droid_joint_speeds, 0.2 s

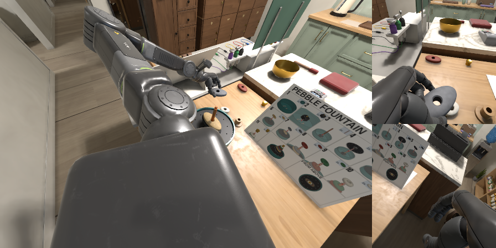R joints 93 89 -74 129 -85 68 -155, 349 -299 303, -4 13 -99, 94 33 0, 30, tips 15 24 124, 24 69 125, 6 70 125, -10 40 66, -22 40 60. L joints 67 116 -102 113 113 -5 26, 308 527 141, 41 -48 -77, -76 -65 0, 31, tips 14 -15 125, 14 -77 125, 6 -44 64, -10 -41 57, -22 -41 52. Torso joints 385. Base. Head 75 56. Camera 8 69 604, 15 53 -83, 96 -26 0

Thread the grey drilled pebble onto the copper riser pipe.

[-0.02, 0.00, -0.02, 0.00, -0.02, -0.03, -0.01, 0.68, 0.000, 0.000, 0.000, 0.000, 0.000, 0.000, 0.000, 0.000, 0.000, 0.000, 0.000, 0.000, 0.000, 0.000, 0.000, 0.55, 0.06, 0.29, 0.11, 0.28, -1.00, -0.49, 0.83, 0.000, 0.000, 0.000, 0.000, 0.000, 0.000, 0.000, -0.005, -0.007, 0.000, 0.000, 0.000, 0.000, 0.000, 0.000, 0.009, 0.000, 0.000, 0.00, 0.00, 0.00]
